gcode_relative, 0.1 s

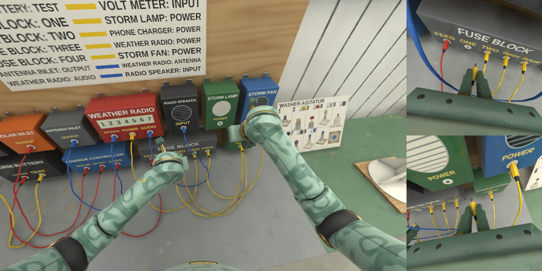R 511 -125 1041, 57 8 -82, 15 -99 1, 11. L 459 120 934, 56 13 -82, 22 -98 -1, 11. Base. Head 0 47. Camera 115 0 1477, 68 0 -74, 0 -100 0

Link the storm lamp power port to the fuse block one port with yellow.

T1 G91 G1 X4.0 Y1.3 Z3.3 A0.0 B-0.3 C0.2 S0.4
T2 G91 G1 X3.4 Y0.0 Z-0.8 A-0.1 B0.0 C-1.0 S0.0
